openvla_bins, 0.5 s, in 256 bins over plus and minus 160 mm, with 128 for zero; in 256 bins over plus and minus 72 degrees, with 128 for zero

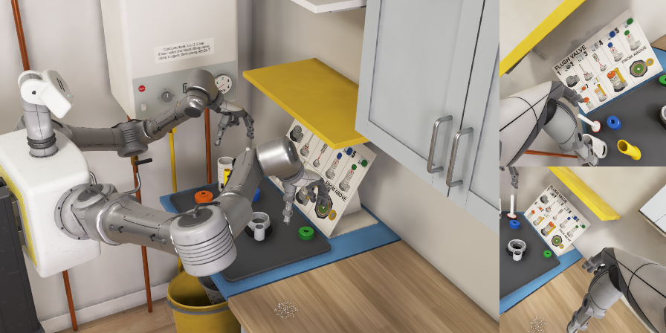R 127 106 1625, 0 86 51, 69 -37 62, 104, tips 9 -10 133, 25 112 135, 7 113 135, -11 113 131. L -49 -90 2081, -1 86 52, -85 27 -46, 102, tips 9 7 134, 26 -110 136, 6 -111 135, -11 -43 72. Base. Camera 1224, 0 -86 -51

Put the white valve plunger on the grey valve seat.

128 128 128 128 128 128 255 128 128 128 128 128 128 128 128 128 128 128 128 158 126 188 128 143 137 158 130 115 128 128 142 128 128 142 128 128 128 128 128 128 128
